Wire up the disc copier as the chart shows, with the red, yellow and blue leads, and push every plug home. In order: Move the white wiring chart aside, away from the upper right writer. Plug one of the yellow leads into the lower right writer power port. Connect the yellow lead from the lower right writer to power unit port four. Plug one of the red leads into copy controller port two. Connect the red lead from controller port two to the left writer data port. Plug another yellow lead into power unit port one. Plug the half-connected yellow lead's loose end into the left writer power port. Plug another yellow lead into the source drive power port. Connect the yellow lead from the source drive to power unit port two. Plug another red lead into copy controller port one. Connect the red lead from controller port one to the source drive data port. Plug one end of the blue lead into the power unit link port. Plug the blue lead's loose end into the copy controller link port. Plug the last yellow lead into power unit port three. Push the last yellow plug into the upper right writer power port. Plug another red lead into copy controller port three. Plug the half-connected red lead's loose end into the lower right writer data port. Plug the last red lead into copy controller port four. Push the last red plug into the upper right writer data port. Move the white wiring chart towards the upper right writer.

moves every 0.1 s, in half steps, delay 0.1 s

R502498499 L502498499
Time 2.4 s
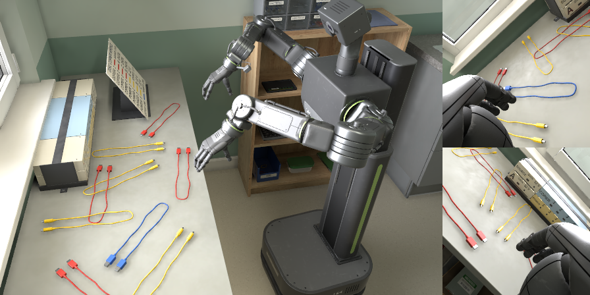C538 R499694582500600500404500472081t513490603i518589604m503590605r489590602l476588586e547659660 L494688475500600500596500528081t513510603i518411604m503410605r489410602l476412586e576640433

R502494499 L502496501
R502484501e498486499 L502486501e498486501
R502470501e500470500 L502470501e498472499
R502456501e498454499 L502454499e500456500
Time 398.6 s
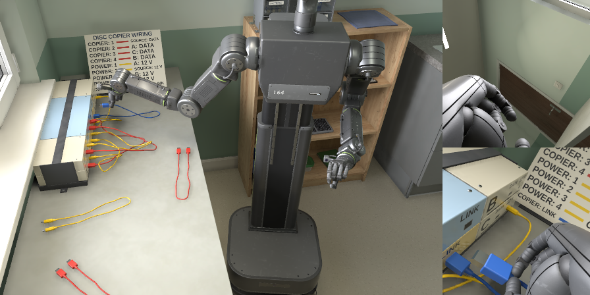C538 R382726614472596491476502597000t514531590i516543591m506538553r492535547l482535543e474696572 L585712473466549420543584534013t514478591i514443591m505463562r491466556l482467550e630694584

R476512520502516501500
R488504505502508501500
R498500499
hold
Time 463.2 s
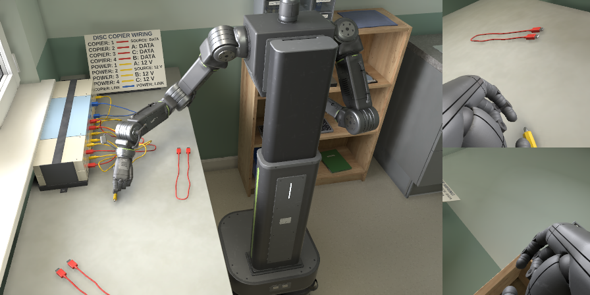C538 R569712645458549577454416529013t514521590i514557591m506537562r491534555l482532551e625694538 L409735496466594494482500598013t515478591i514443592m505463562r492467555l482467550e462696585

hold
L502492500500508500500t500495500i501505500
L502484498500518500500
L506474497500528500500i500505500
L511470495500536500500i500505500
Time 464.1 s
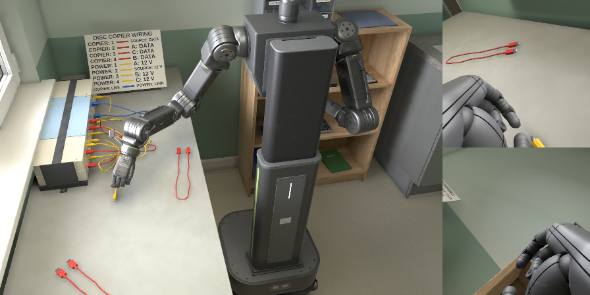C538 R569712645458549577454416529013t514521590i514557591m506537562r491534555l482532551e625694538 L412728495467594505513500599002t515472591i515452592m505464562r492467555l482467550e467701580

L506524499500542502500t500499499i500502499
L498528502500540502500t500495497i501506497m500500499r500499499l500500499
L496526504500534500500t500499499i500501499m499500500r500499500l501500500
L496520504500524500500t501495498i501503498m500500499r500500499l500500499
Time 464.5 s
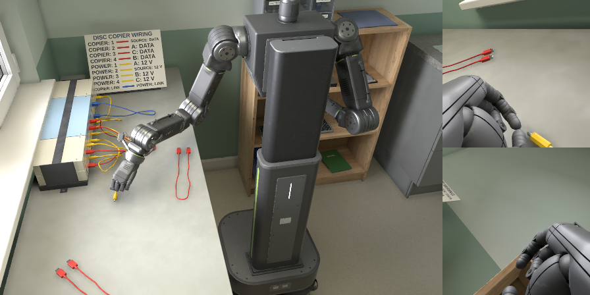C538 R569712644458549577454416529013t514521590i514557591m506537562r491534555l482532551e625694538 L412733495469594513539500592000t515468589i516456590m505464562r492466555l482467550e475706573

L498510502500514500500t500500501i500497501m500500501r500500501l500500501
hold
Li499497502
hold
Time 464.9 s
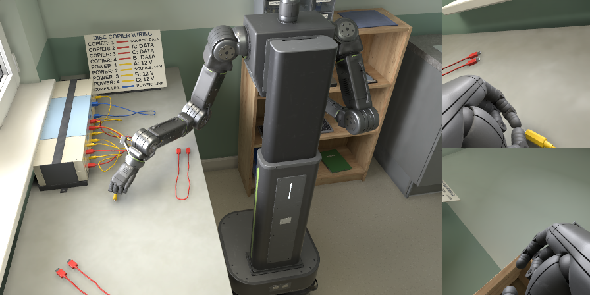C538 R569712644458549577454416529013t514521590i514557591m506537562r491534555l482532551e625694538 L412735495470594516547500589000t515468590i516453591m505464562r492466555l482467550e478707569

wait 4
L500498502
hold
hold
L502500502
hold
L500500502
L487510509
L472522517500500502500
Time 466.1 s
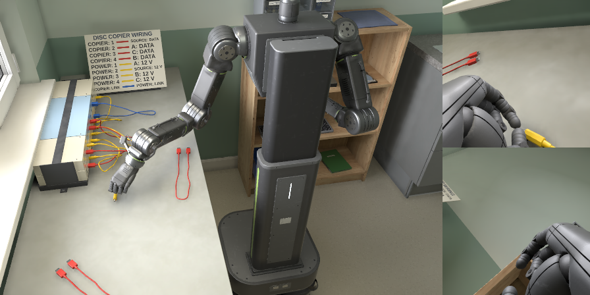C538 R569712644458549577454416529013t514521590i514557591m506537562r491534555l482532551e625694538 L412735495470594516546500589000t515468590i515453592m505464563r492466556l482467551e478707569

L466534521
L468536519
L479534512
L491528507
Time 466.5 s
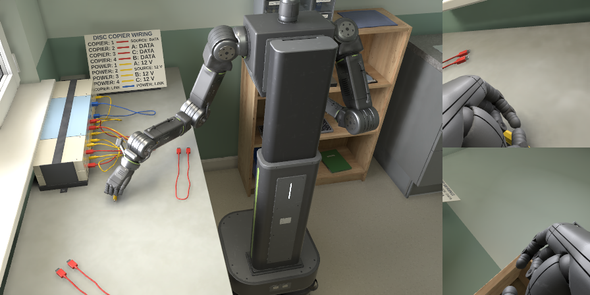C538 R569712644458549577454416529013t514521590i514557591m506537562r491534555l482532551e625694538 L406740498470594516546500589000t515468590i515453592m505464563r492466556l482467551e476707571

L500522502
L504516500
L511510495
L517506494e519508488
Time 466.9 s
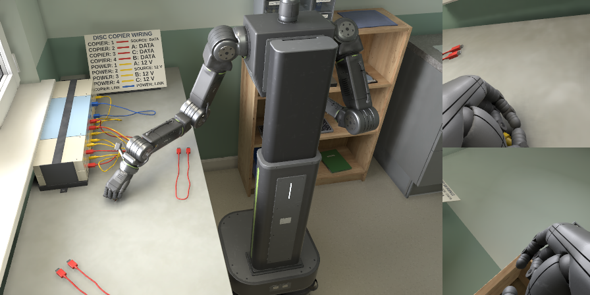C538 R569712644458549577454416529013t514521590i514557591m506537562r491534555l482532551e625694538 L405745499470594516546500589000t515468590i515453592m505464563r492466556l482467551e476707571

L521502490e523508486
L523500490
L523500488t499501501
L523500488
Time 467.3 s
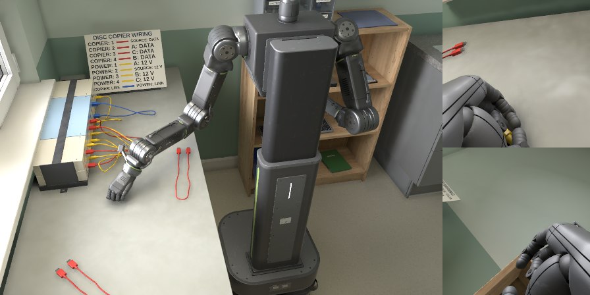C538 R569712645458549577454416529013t514521590i514557591m506537562r491534555l482532551e625694538 L408746498470594516546500589000t515468590i515453592m505464562r492466556l482467551e480708569

L523500488
L523500490
L517494494
L508486497
